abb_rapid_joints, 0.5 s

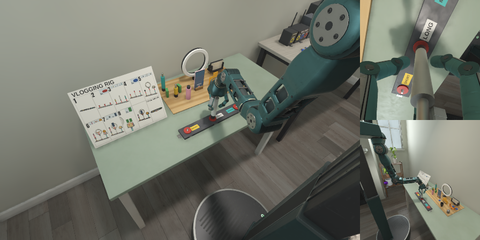R joints 33 9 83 8 -53 167, 438 -219 124, 0 -1 -100, -92 38 0, 39, tips 0 -27 152, 24 14 152, -24 14 152. Torso joints 838. Base. Camera 61 434 846, 46 -47 -76, -72 -70 0
MoveAbsJ [33.0,8.8,83.2,8.1,-52.6,166.6], vmax, fine, tool0;
g_MoveTo 38.7;
Set_thumb [0.0,-27.0,151.7];
Set_index [24.1,13.9,152.2];
Set_middle [-24.4,14.1,152.0];
Set_torso [838.3];
Set_base [0.0,0.0,0.0];

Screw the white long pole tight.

MoveAbsJ [39.5,13.1,78.6,33.9,-69.5,119.7], vmax, fine, tool0;
g_MoveTo 38.8;
Set_thumb [0.0,-27.7,152.6];
Set_index [24.1,13.6,152.2];
Set_middle [-24.4,14.6,152.0];
Set_base [-0.1,0.0,0.0];
